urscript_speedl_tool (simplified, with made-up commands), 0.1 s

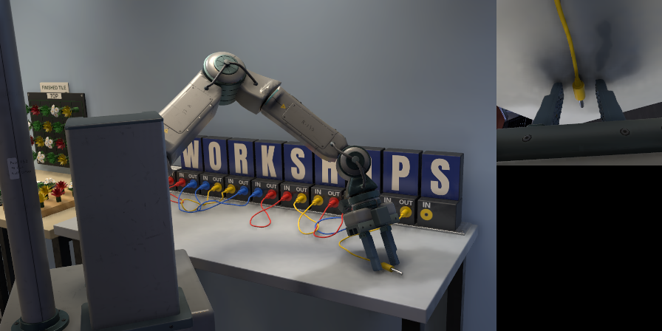R 268 475 1050, 22 89 -40, 87 0 48, 38. Base. Camera 1371, -1 23 97, 100 5 0

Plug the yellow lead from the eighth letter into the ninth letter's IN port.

speedl(in_tool([0.000, 0.000, 0.000, 0.02, 0.00, -0.06]), a=5)
rq_move(166)
set_base([0.000, 0.000, 0.00])
